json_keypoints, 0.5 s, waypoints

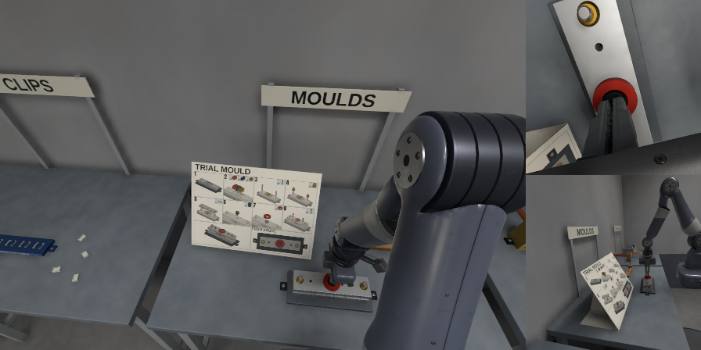R 369 50 96, 0 0 -100, -99 -14 0, 3. Base. Camera 21 173 796, 70 17 -69, 24 -97 0
{"arm": {"points": [369.0, 49.3, 216.3, 380.7, 51.3, 96.3, 357.6, 48.1, 96.3]}, "base": [0.0, 0.0, 0.000]}

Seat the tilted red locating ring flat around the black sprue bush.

{"arm": {"points": [364.7, 48.7, 207.5, 378.1, 51.1, 87.6, 351.7, 47.5, 87.5]}, "base": [-0.1, 0.0, 0.000]}
